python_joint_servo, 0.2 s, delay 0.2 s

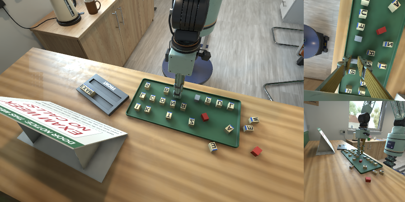R joints -4 50 111 0 19 -89, 749 50 38, 0 0 -100, 100 4 0, 27. Torso joints 155. Camera 1179 107 592, -51 -23 -83, -33 94 -5
arm.servo_j([-0.070, 0.872, 1.941, 0.002, 0.329, -1.546])
arm.gripper.move(0.027)
torso.move(0.155)

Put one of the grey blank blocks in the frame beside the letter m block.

arm.servo_j([-0.070, 0.848, 1.943, 0.002, 0.351, -1.546])
arm.gripper.move(0.017)
